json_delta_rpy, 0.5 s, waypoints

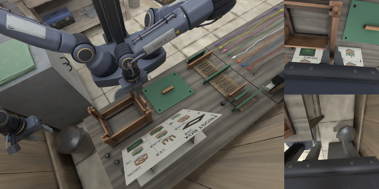R 340 -500 200, 0 0 -100, 17 -99 0, 56. L 348 -40 222, 13 2 -99, -17 99 0, 8. Base. Camera 646 -93 777, -46 11 -88, 39 92 -9

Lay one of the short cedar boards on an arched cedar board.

{"right": {"position": {"x": 0.1, "y": 0.1, "z": 0.0}, "rotation": {"roll": -0.1, "pitch": 0.0, "yaw": 0.0}}, "left": {"position": {"x": -0.4, "y": 0.3, "z": -12.8}, "grip": 0.00}, "base": {"forward": -0.2, "left": 0.0, "turn_left": 0.0}}
